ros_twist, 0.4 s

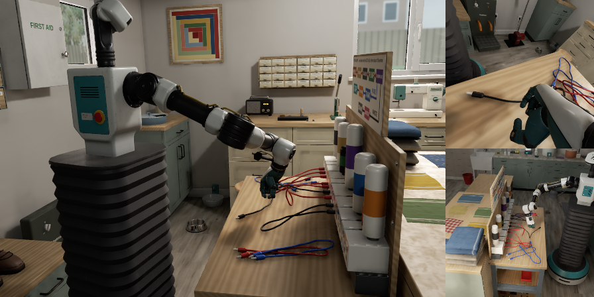R 296 -490 61, -27 -6 -96, 67 70 -23, 13, tips 17 27 107, 17 67 108, 6 43 74, -10 40 66, -21 39 59. Base. Camera -1032 -968 593, 87 44 -22, 44 -90 -4

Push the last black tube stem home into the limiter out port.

twist: {linear: {x: -0.063, y: 0.114, z: -0.035}, angular: {x: 0.57, y: 0.16, z: 0.57}}
gripper: {position: 0.013}
thumb: {thumb_x: 0.000, thumb_y: 0.000, thumb_z: 0.000}
index: {index_x: 0.000, index_y: 0.000, index_z: 0.000}
middle: {middle_x: 0.000, middle_y: 0.000, middle_z: 0.000}
ring: {ring_x: 0.000, ring_y: 0.000, ring_z: 0.000}
little: {little_x: 0.000, little_y: 0.000, little_z: 0.000}
cmd_vel: {linear: {x: 0.000, y: 0.000}, angular: {z: 0.000}}
